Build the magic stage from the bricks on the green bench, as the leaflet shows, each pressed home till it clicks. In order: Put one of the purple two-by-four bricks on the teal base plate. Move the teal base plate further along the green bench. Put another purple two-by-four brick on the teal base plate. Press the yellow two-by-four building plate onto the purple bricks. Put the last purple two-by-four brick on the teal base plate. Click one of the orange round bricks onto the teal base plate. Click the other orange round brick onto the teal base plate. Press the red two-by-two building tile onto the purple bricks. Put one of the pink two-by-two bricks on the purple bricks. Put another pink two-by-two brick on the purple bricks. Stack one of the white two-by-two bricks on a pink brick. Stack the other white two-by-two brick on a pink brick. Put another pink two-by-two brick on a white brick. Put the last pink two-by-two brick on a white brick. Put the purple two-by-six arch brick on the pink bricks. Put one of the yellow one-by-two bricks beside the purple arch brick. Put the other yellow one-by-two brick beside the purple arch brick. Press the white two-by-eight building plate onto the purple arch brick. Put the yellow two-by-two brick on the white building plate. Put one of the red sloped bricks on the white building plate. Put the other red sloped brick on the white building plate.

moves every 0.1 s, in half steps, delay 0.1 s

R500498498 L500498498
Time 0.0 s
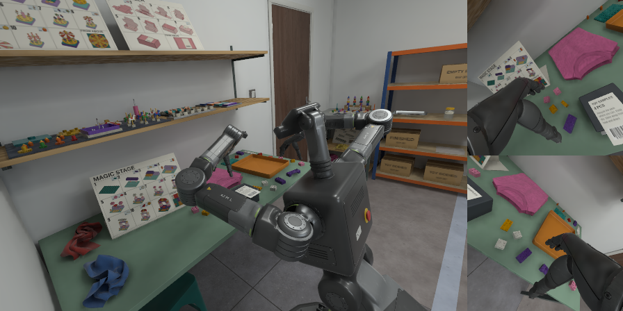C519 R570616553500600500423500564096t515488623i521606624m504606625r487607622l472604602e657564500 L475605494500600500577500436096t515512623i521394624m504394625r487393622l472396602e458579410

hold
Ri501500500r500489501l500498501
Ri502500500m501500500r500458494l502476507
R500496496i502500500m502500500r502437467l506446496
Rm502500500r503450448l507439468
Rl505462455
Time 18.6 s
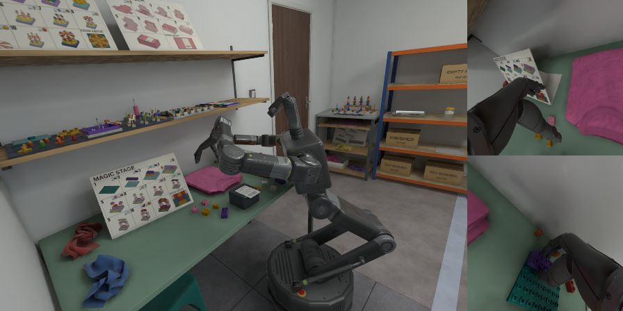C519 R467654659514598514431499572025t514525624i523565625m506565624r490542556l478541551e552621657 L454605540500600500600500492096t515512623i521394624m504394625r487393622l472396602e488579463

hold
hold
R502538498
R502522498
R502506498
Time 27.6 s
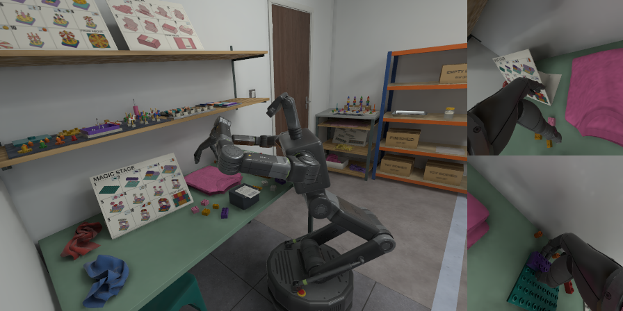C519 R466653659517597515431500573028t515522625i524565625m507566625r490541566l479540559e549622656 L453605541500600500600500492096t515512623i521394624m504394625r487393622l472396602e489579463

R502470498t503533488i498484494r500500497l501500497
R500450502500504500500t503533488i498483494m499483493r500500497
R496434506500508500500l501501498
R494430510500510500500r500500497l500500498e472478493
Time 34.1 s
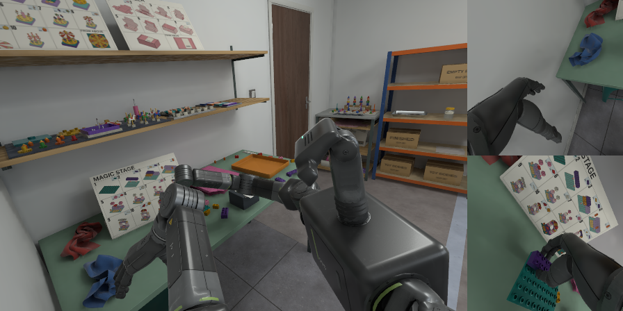C519 R426635471515597517423501564025t515525624i524565625m506565625r490542556l478541551e505616479 L441605349500600500599500513096t515512623i521394624m504394625r487393622l472396602e491579280

B501509502
B501509502
B501508502
B501508501
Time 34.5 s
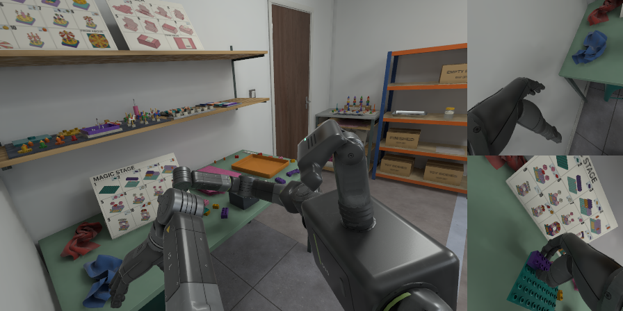C519 R426634466514597517423500563025t515525624i524565625m506565625r490542556l478541551e504616474 L441605344500600500599500513096t515512623i521394624m504394625r487393622l472396602e492579275

B500507501
B500506501
Rt502533488i497483494r500501500 B501505501
B501505501
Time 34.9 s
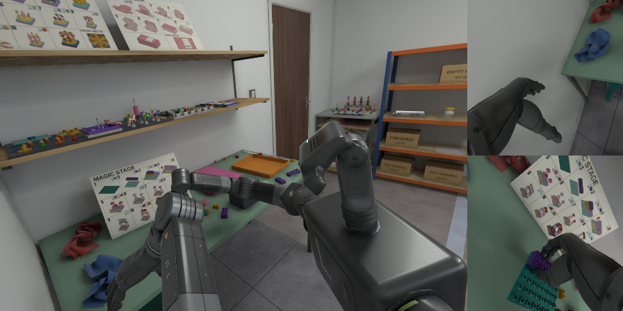C519 R426634462514597517422500563025t515525624i524565625m506565625r490542556l478541551e504616471 L441605340500600500599500514096t515512623i521394624m504394625r487393622l472396602e493579272

B500504501
B500503500
hold
hold
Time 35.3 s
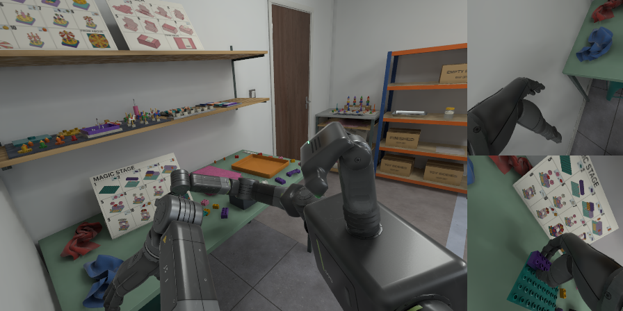C519 R425634460514597517422500563025t515525624i523565625m506565625r490543556l478541551e504616469 L441605338500600500599500514096t515512623i521394624m504394625r487393622l472396602e493579270

hold
hold
hold
hold
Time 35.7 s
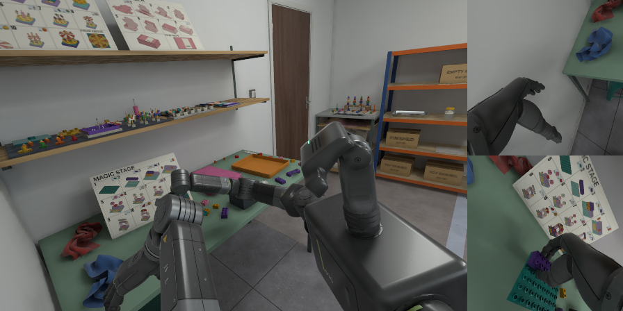C519 R425635460514597517422501563025t515525624i523565625m506565625r490543556l478541551e504616469 L441605339500600500599500514096t515512623i521394624m504394625r487393622l472396602e493579270

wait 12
R498512502500502500500
R492528504500504500500
R488546507500508500500
R488552507500508500500
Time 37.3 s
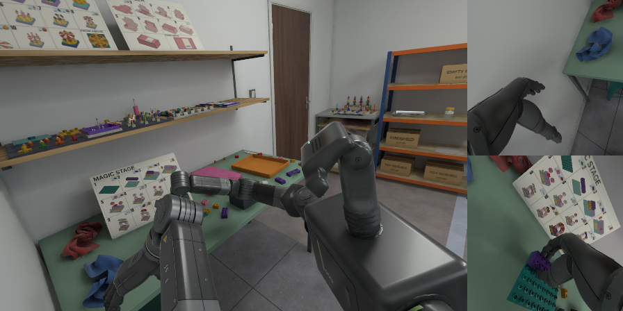C519 R425637461515597517423501564025t515525624i523565625m506565625r490543556l478541551e504617469 L442605338500600500599500514096t515512623i521394624m504394625r487393622l472396602e493579270

R490550506502508500500
R496542504502506500500
R500532500500504502500
R502522498
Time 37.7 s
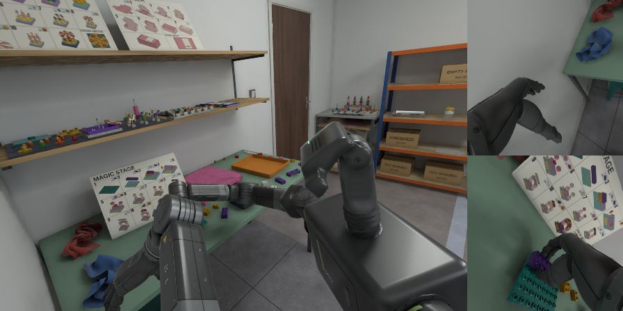C519 R422648462516597516427501568025t515525624i523565625m506565625r490543556l478541551e503621467 L441605339500600500599500514096t515512623i521394624m504394625r487393622l472396602e493579270

hold
R502500498
hold
hold
R502504500
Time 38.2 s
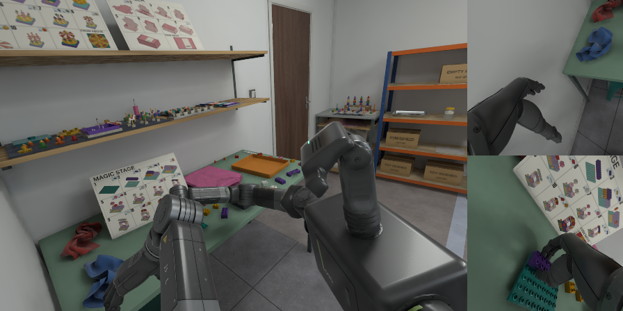C519 R422651462515598516427500569025t515525624i523565625m506565625r490543556l478541551e504622468 L441605338500600500599500514096t515512623i521394624m504394625r487393622l472396602e493579270

R502510500
R502512500
R502508498
hold
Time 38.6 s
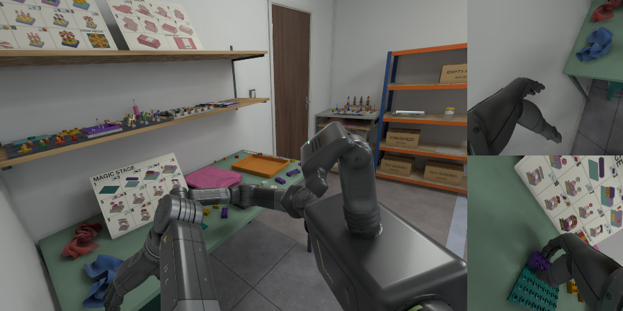C519 R422653462515597516427500569025t515525624i523565625m506565625r490543556l478541551e505623468 L441605338500600500599500514096t515512623i521394624m504394625r487393622l472396602e493579270

R502500498
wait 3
Li501500500r500508501l500501501
Li502500500m501500500r500538496l502520507
Li502500500m502500500r502563471l505552498
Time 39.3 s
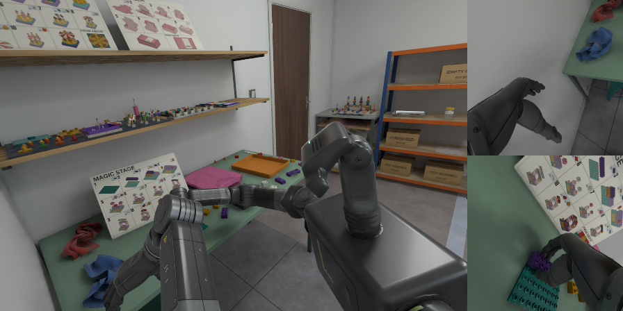C519 R422654462515598516427500569025t515525624i523565625m506565625r490543556l478541551e505623468 L442605338500600500599500514096t515512623i522394624m504394625r487399622l472397603e493579270

Lr502553450l507562471
Lr502526452l505540452
Lr501504474l502513463
Ll500500483
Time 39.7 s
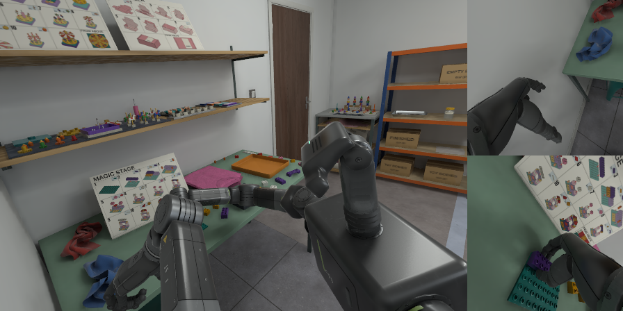C519 R422654462515598516427500569025t515524624i523565625m506565625r490543556l478541551e505623468 L442605338500600500599500514096t515512623i523394624m506394625r490460571l479462569e493579270

Lr500499497
Rt500517496i499491498m500491497 Lr500500498
R502498498t501500500i500499500m500499500 Ll501499499
Rt500499500i500501500m500501500
Rt500499500i500502500m500502500
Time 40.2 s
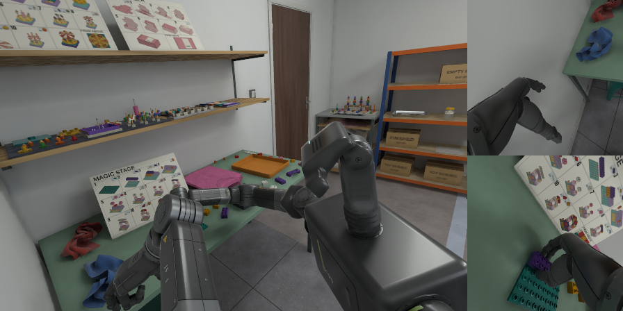C519 R422654462515598516427500569027t514523624i523565625m506565625r490543556l478541551e505623468 L442605338500600500599500514096t515512623i523394624m506394625r490460566l479461560e493579270

R504486498500498500500t500499500i500502500m500502500
R506462496500496500500t500498500i500503500m500503500
R515446481498488500500t500493500i500508500m500508500r500499504l500500502
R530444457494476500500t500495500i501508500m500508500l500499503
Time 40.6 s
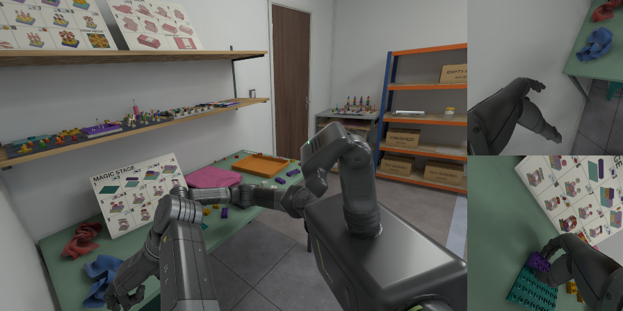C519 R422651462515598516426500568032t514521625i523568625m506568625r490543556l478541551e504622468 L441605339500600500599500514096t515512623i523394624m506394625r490460566l479461560e493579270

R543454440492468500500r500498507l501498506
R549462432490466500500l500499504e525484523
R551470430490466500500t501500500r500501503l500500503e525484521
R551470428490464500500r500500502l500500502
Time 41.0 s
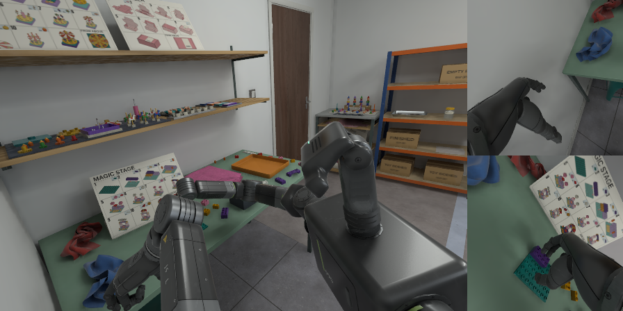C519 R429642452512598514415503552044t514516625i524576625m506576625r490541563l478540556e508619472 L442605338500600500599500514096t515512623i523394624m506394625r490460566l479461560e493579270

R551470426490464500500r500500502
R551470428490464500500t500501500
R551470428490464502500r500499501l501500501
R551470428490466502500r500499501
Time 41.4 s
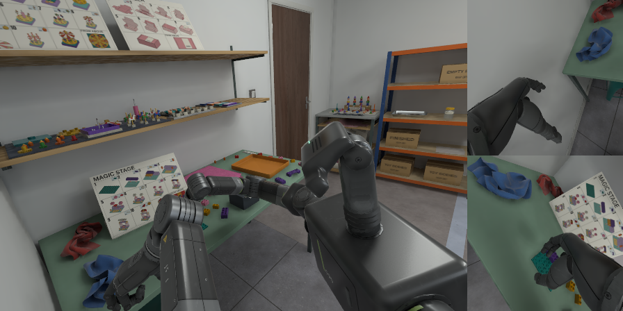C519 R439637437508599510405504530044t515517625i524576625m506576625r490541565l478540558e512617475 L442605338500600500599500514096t515512623i523394624m506394625r490460566l479461560e493579270

R551472428490466502500
R549470428490466502500l500499501
R547472432490466504500
R543474438490470504500
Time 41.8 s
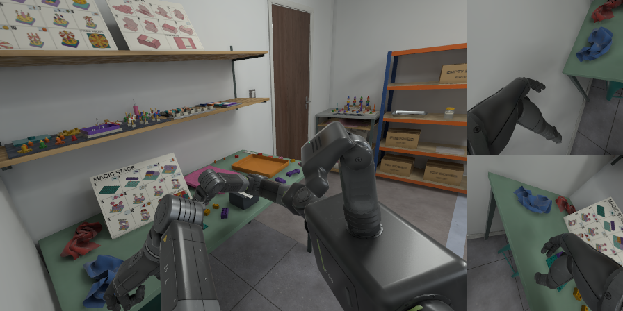C519 R448631423504600506400503506044t515517625i524576625m506576625r490540566l479539559e514616476 L442605338500600500599500514096t515512623i523394624m506394625r490460566l479461560e493579270

R536480452492476502500
R526484463494484502500
R515488477496490502500
R507494488
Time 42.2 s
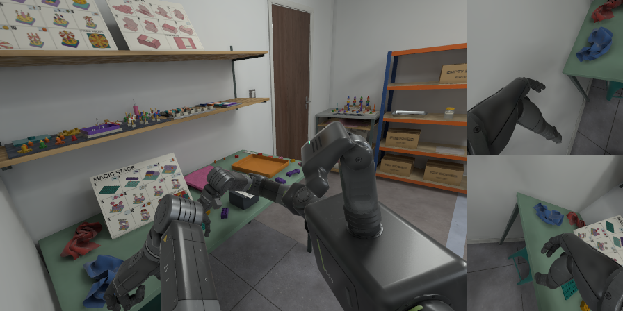C519 R455627413500600501401500488044t515517625i524576625m506576625r490540566l479539560e514616476 L442605338500600500599500514096t515512623i523394624m506394625r490460566l479461560e493579270

R504496496
hold
hold
hold
B500497496
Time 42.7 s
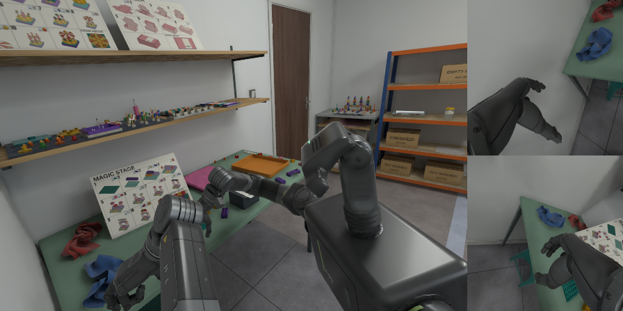C519 R456627411500600500401500486044t515517625i524576625m506576625r490540566l479539560e513616475 L441605339500600500599500514096t515512623i523394624m506394625r490460566l479461560e493579270

B499492489
B499486481
B498480474
B498474466
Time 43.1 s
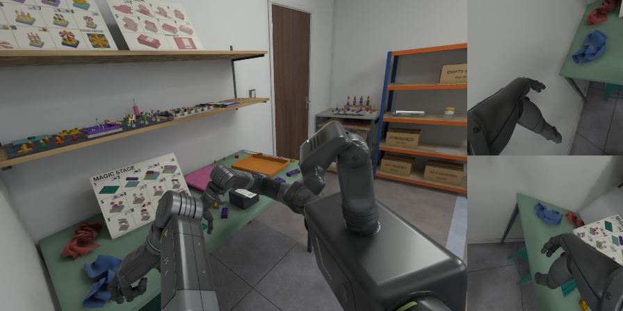C519 R458627418500600500401500490044t515517625i524576625m506576625r490540566l479539560e517616481 L441605345500600500599500511096t515512623i523394624m506394625r490460566l479461560e490579276

B497469459
B496464452
B495460446
B494456439
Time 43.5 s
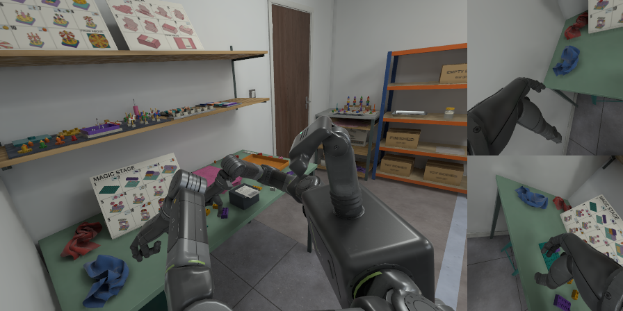C519 R466627445500600500400500502044t515517625i524576625m506576625r490540566l479539560e533616500 L441605375500600500600500499096t515512623i523394624m506394625r490460566l479461560e481579300

B494452434
B494449431
B493445427
B492443423
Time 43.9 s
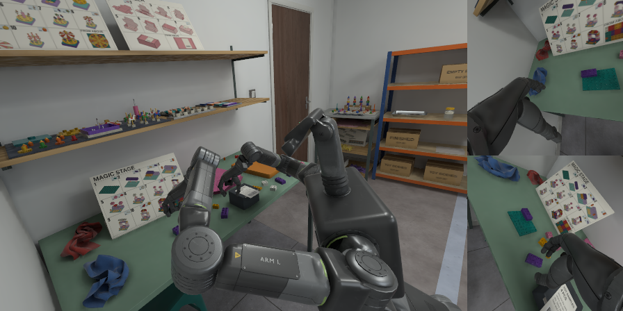C519 R487627486500600500402500521044t515517625i524576625m506576625r490540566l479539560e563616527 L449605422500600500598500479096t515512623i523394624m506394625r490460566l479461560e473579341

B491441421
B491439418
B491440418
B491438415
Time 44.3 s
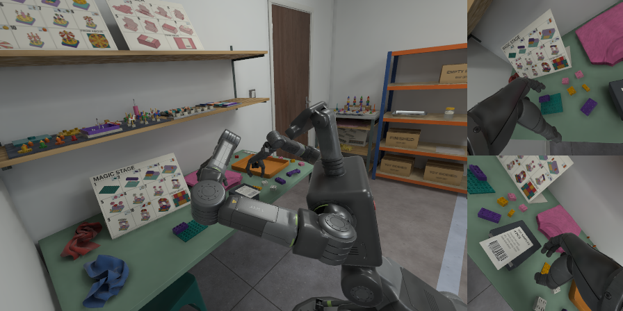C519 R523627529500600500410500544044t515517625i524576625m506576625r490540566l479539560e606616551 L470605477500600500590500457096t515512623i523394624m506394625r490460566l479461560e475579391

B491439417
B492440419
B492441420
B492442422
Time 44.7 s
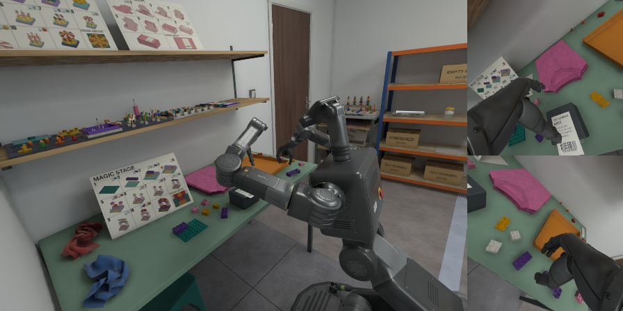C519 R570627564500600500424500565044t515517625i524576625m506576625r490540566l479539560e656616564 L506605526500600500576500436096t515512623i523394624m506394625r490460566l479461560e489579442

B492445426
B493448429
B494452435
B494456440
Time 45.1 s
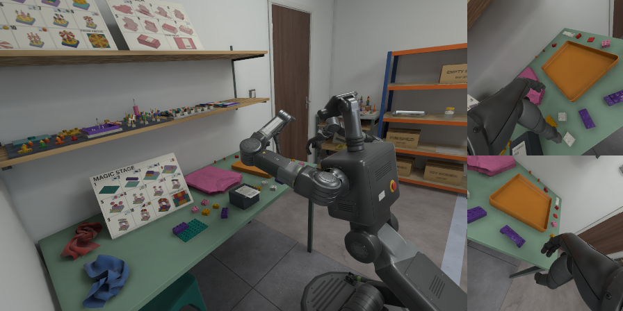C519 R620627585500600500440500580044t515517625i524576625m506576625r490540566l479539560e703616565 L549605562500600500560500420096t515512623i523394624m506394625r490460566l479461560e513579484

B495460445
B496464452
B497468458
B498475466
